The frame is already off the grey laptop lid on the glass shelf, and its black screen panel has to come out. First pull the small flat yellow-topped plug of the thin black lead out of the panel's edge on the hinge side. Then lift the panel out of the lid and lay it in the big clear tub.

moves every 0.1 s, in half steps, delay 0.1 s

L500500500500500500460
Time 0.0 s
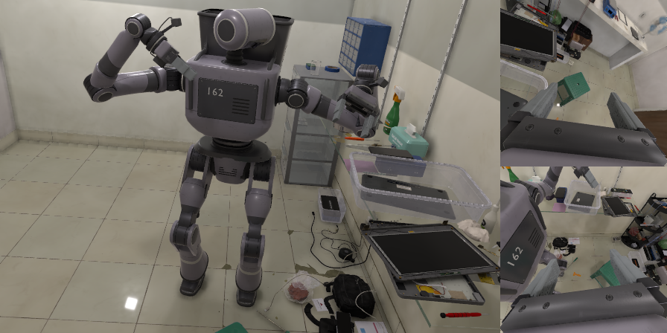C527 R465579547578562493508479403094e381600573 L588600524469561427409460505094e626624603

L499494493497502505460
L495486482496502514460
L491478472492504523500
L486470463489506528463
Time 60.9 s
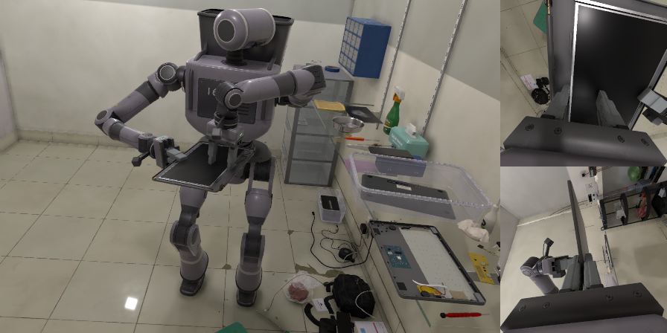C527 R464635512568490428511599497010e376644603 L492630502495600506408493540051e554570540

hold
hold
hold
L487498509501504507500
L487498509498504508500
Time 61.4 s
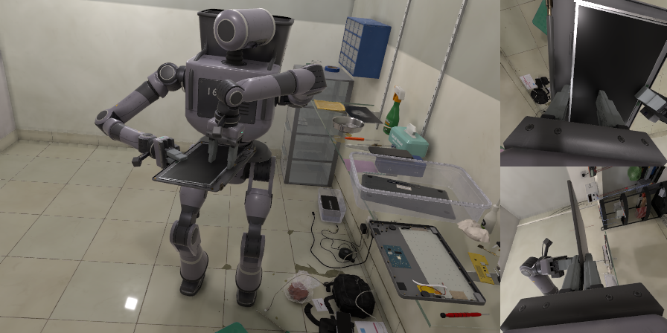C527 R464635512568490428511599497010e376644603 L492629502494600506409492540050e554570540

L488498507498504510500
L488496507496504509500
L488496507495504511500
L488496507495504511500
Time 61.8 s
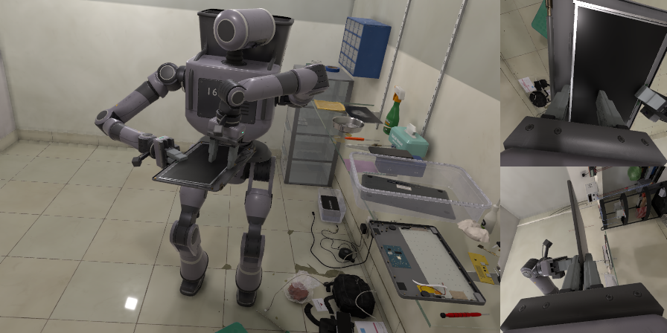C527 R464635512568490428511599497010e376644603 L492629502491600503409490541050e556569540

L488498507495502511500
L486498507495502511500
L488498507495502511500
L488496507495502511500
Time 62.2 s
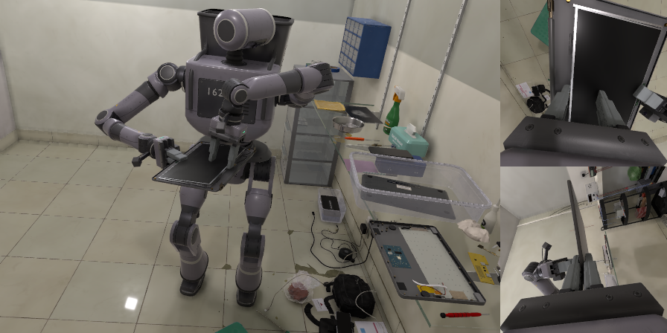C527 R464635512568490428511599497010e376644603 L492628502487599498410489541050e560568541

L488496507495502511500
L488496507495502511500e513490506
L488496507495502511500e513492506
L487498509498502510500
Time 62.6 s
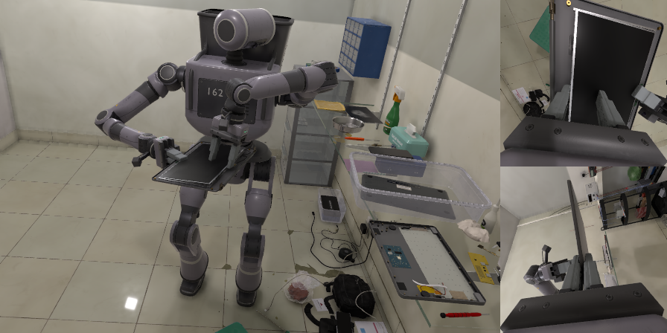C527 R464635512568490428511599497010e376644603 L492628502483598493410487541050e563567542

L488498507498502508500
hold
hold
hold
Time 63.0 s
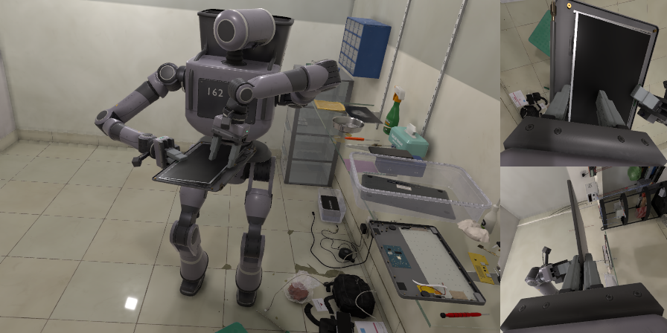C527 R464635512569490428511599497010e376644603 L492628502480598490410486541050e565566543

L488498507501502507500
L488498507499502511500
L488496507496502514500
L488496507496502514500
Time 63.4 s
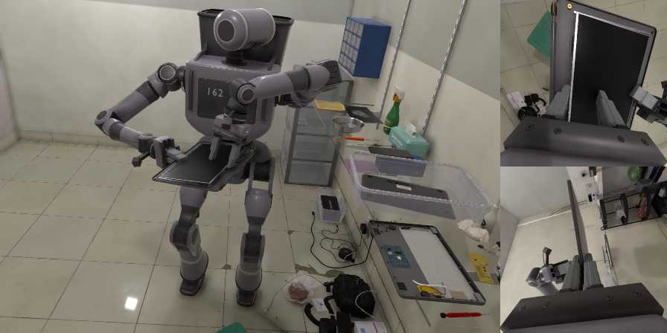C527 R464635512569490428511599497010e376644603 L492628502478597489410484541050e566566543

L488496507496500514500
L488496507496500514500
L488498507495500515500
L488498507495502515500
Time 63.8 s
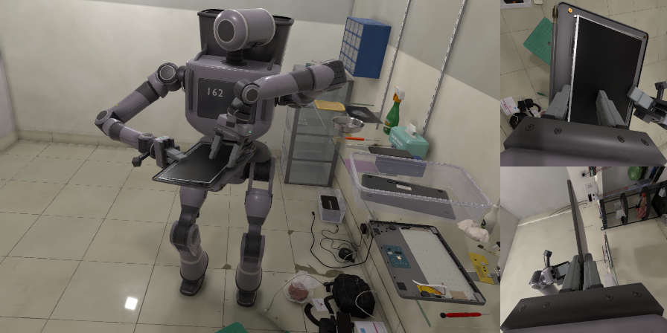C527 R464635512569490428511599497010e376644603 L491627502472595484411480540050e570566544

L488496507496500514500
L488496507496500514500
L488496507498500514500
L488498507498500514500
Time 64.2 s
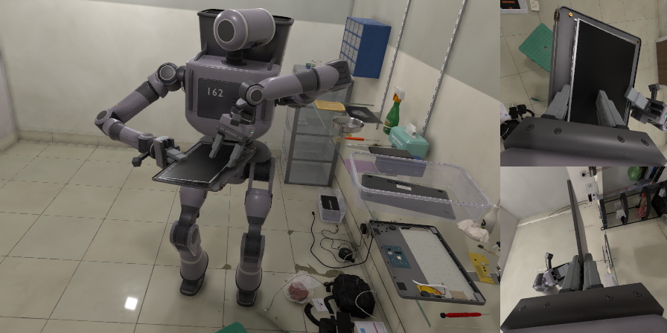C527 R464635512569490428511599497010e376644603 L491627502466592480411475539050e574566545

L488496507495500515500
L488496507495500515500
L488496507498500514500
L488498507498498514500
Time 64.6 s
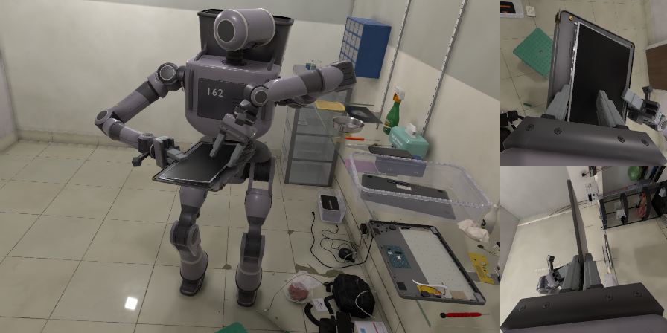C527 R464635512569490428511599497010e376644603 L491626502459588475412470538050e578566546

L488498507498498514500
L488496507498500514500
L488496507498500514500
L489498506498500514500
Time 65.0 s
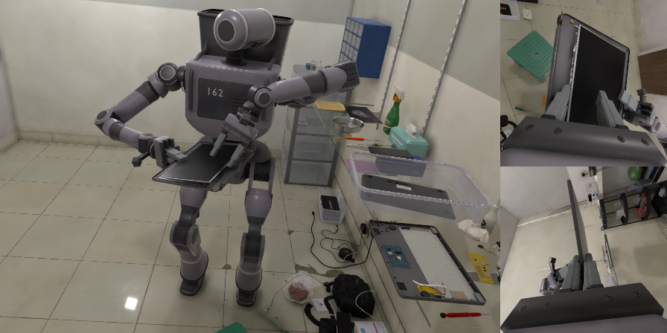C527 R464635512569490428511599497010e376644603 L491626502454584472414465536050e581567547

L489498508500500515500
L490498507500500515500
L490498507501500516500
L491496505502498514500
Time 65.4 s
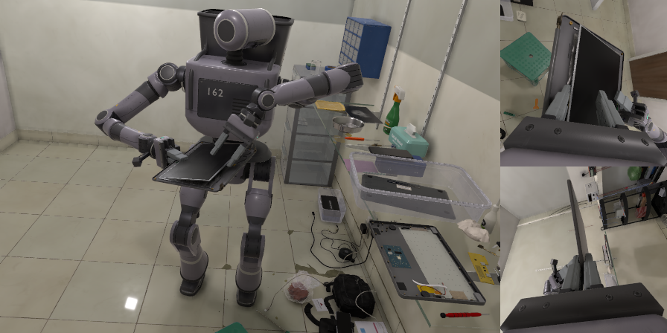C527 R464635512569490428511599497010e376644603 L491626502448579469416459535049e584567548

L496496503504498515500
L498496504504498515500
L499496502505498518500
L499494502507498519500
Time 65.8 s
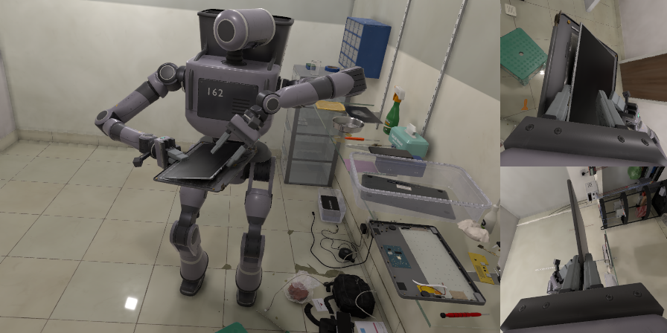C527 R465635512569490428511599497010e377644602 L491625502441575470420450532049e587570548

L499494502509498524500
L500492500510498527500
L501494503511498529500
L501492503511498529500
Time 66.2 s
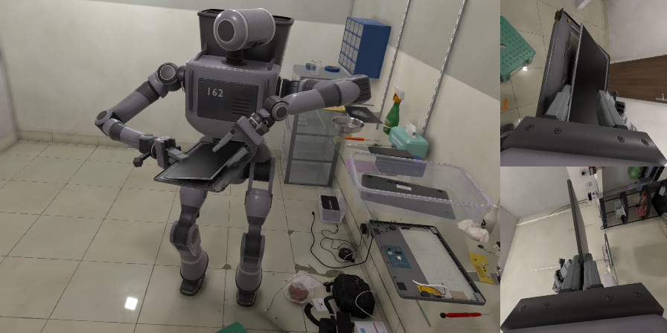C527 R465635512569490428511599497010e377644602 L491624502430566473429435527048e593576548

L502492501512498530500
L502492501512498532500
L502492501512498532500
L502492501510498531500
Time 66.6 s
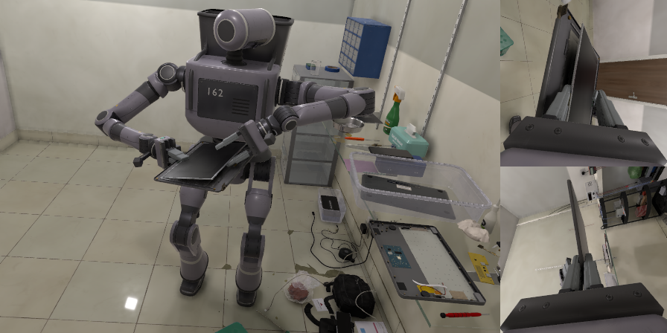C527 R465635512569490429511599497010e377644602 L492623502417551477444419520048e599586550

L503492499510498531500
L504494500511498529500
L504494500510500527500
L502494501507500523500
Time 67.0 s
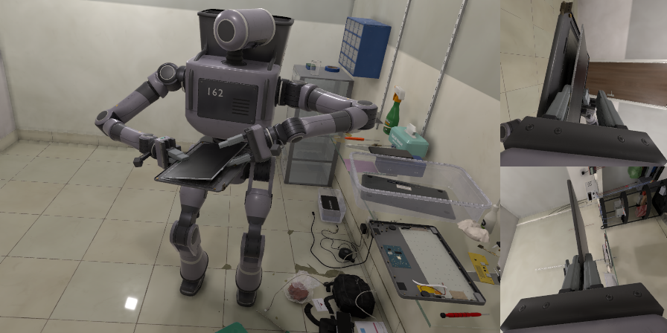C527 R465635512569490429511599497010e377644602 L493622502408534479463408513048e604597551

L502496501506500520500
L502496501507500519500
L503498499507500514500
L501498498504498511500
